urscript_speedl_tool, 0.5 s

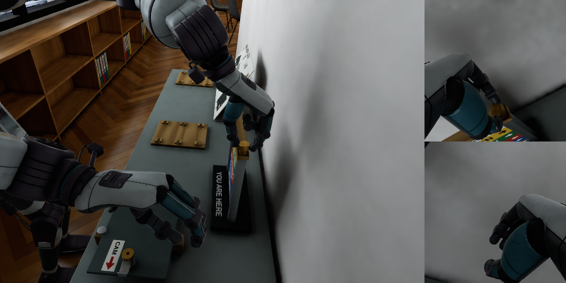R -20 388 273, 63 76 -17, 73 -65 -20, 29, tips 21 33 153, 30 83 154, 6 83 155. L 100 358 500, -1 100 0, -100 -1 3, 8, tips 17 -39 153, 27 -79 155, 9 -56 87. Base. Camera 663, 4 58 81, 100 -7 0

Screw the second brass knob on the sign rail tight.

speedl(in_tool([0.000, 0.000, 0.000, 0.00, 0.00, 0.00]), a=5) # right
rq_move(193) # right
set_thumb([0.000, 0.000, 0.000]) # right
set_index([0.000, 0.000, 0.000]) # right
set_middle([0.000, 0.000, 0.000]) # right
speedl(in_tool([0.000, 0.000, 0.000, 0.00, 0.00, 0.00]), a=5) # left
rq_move(255) # left
set_thumb([-0.009, -0.011, 0.000]) # left
set_index([0.012, 0.008, 0.000]) # left
set_middle([0.000, 0.000, 0.000]) # left
set_base([0.000, 0.000, 0.000])
